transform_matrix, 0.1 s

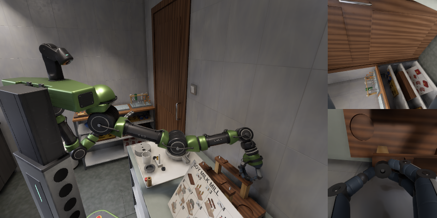R 380 -891 173, 1 1 -100, 49 87 1, 19, tips 0 -19 144, 12 18 146, -12 16 145. L 598 58 191, 90 -28 -33, -30 14 -94, 126, tips 0 103 127, 12 -102 129, -12 -102 129. Base. Camera -381 -786 805, 83 43 -36, 46 -89 -1
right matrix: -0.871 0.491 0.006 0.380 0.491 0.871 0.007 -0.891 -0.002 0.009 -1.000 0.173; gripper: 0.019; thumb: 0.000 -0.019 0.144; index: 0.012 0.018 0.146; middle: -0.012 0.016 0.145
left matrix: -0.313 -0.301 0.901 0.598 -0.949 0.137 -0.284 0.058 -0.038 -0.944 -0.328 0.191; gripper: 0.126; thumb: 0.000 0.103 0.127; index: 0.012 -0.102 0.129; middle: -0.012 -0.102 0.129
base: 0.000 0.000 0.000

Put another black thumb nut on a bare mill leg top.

right matrix: -0.771 0.637 0.000 0.379 0.637 0.771 -0.005 -0.892 -0.003 -0.004 -1.000 0.174; gripper: 0.004; thumb: 0.000 -0.010 0.140; index: 0.012 0.008 0.143; middle: -0.012 0.008 0.142
left matrix: -0.313 -0.301 0.901 0.598 -0.949 0.136 -0.284 0.058 -0.037 -0.944 -0.328 0.191
